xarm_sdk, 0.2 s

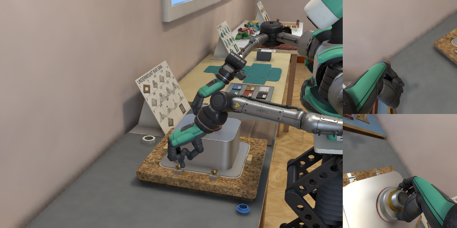R 446 -26 985, 0 0 -100, 86 51 0, 52, tips 0 13 123, 25 79 126, 4 81 126, -13 76 122, -27 78 109. L 420 415 1003, 1 0 -100, -100 -9 -1, 0, tips 22 -44 81, 17 -48 125, 6 -43 75, -10 -40 66, -22 -38 60. Base. Camera 168 1329 1513, 28 -89 -36, -95 -30 0
right.set_servo_cartesian([446.0, -25.8, 984.5, 179.8, 0.2, 120.7])
right.set_gripper_position(460)
right.move_thumb(-0.3, 13.1, 122.7)
right.move_index(24.9, 79.1, 125.8)
right.move_middle(3.6, 81.1, 125.5)
right.move_ring(-12.7, 75.9, 121.9)
right.move_little(-27.2, 77.6, 108.9)
left.set_servo_cartesian([420.3, 415.2, 1003.0, -179.6, -0.2, -84.9])
left.set_gripper_position(0)
left.move_thumb(21.5, -43.7, 80.5)
left.move_index(17.3, -47.8, 124.5)
left.move_middle(5.8, -43.3, 74.5)
left.move_ring(-10.0, -40.5, 66.3)
left.move_little(-22.2, -38.4, 59.7)
base.move(0.0, 0.0, 0.0)

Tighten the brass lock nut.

right.set_servo_cartesian([447.6, -27.7, 983.0, 180.2, 0.4, 118.7])
right.set_gripper_position(330)
right.move_thumb(17.4, 17.4, 124.3)
right.move_index(20.9, 80.6, 125.7)
right.move_middle(3.4, 78.7, 125.5)
right.move_ring(-12.7, 75.4, 121.9)
right.move_little(-27.1, 77.4, 108.9)
left.set_servo_cartesian([421.1, 414.9, 1002.8, -179.6, -0.2, -85.0])
left.move_thumb(21.5, -43.7, 80.6)
left.move_index(17.3, -48.0, 124.6)
left.move_middle(5.8, -43.3, 74.4)
left.move_ring(-10.4, -40.2, 66.3)
left.move_little(-22.7, -38.3, 60.5)
base.move(0.2, -0.1, 0.0)
